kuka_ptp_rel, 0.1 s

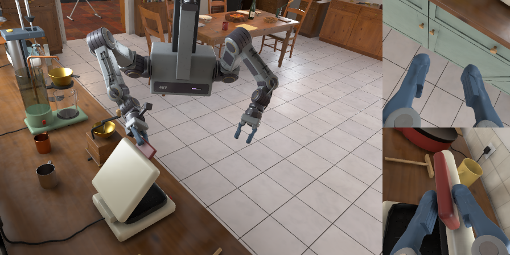R joints 140 25 15 117 -18 38 90, 526 -148 1177, 91 34 -24, 41 -62 68, 13. L joints 145 -9 -42 126 -65 1 133, 406 239 1123, 54 -39 -74, -60 -80 -2, 35. Torso joints 574. Camera 1316 -87 1791, -82 10 -56, 6 99 9

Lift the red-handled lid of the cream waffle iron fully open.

R: PTP_REL {A1 0.50, A2 1.49, A3 0.11, A4 -2.76, A5 1.10, A6 -3.99, A7 3.85}
R: GRIP(0.0)
L: PTP_REL {A1 -1.61, A2 0.18, A3 4.27, A4 -2.36, A5 3.17, A6 1.22, A7 1.29}
L: GRIP(0.4)
